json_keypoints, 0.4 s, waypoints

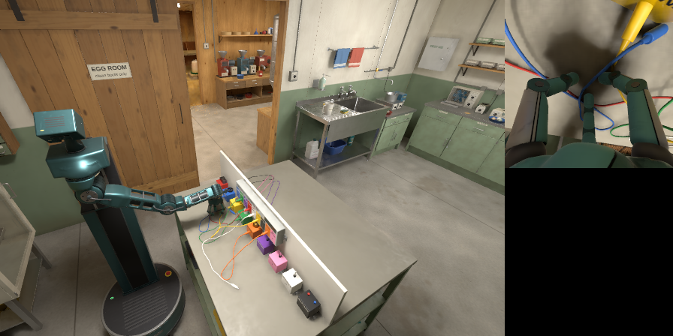R 79 562 879, 0 0 -100, 98 -20 0, 36, tips 0 -27 152, 23 13 153, -23 13 152. Base. Camera 1107 209 1943, -71 42 -56, 49 87 3
{"arm": {"points": [78.7, 561.7, 998.9, 51.0, 567.3, 878.9, 106.3, 556.3, 878.9], "thumb": [0.0, -26.8, 152.4], "index": [22.7, 13.1, 152.6], "middle": [-23.0, 13.3, 152.3]}, "base": [0.0, 0.0, 0.000]}

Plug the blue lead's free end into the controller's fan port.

{"arm": {"points": [78.7, 561.7, 998.8, 57.1, 566.0, 878.8, 100.1, 557.4, 878.8], "thumb": [0.0, -19.2, 152.4], "index": [16.6, 9.9, 152.1], "middle": [-17.5, 10.4, 152.3]}}
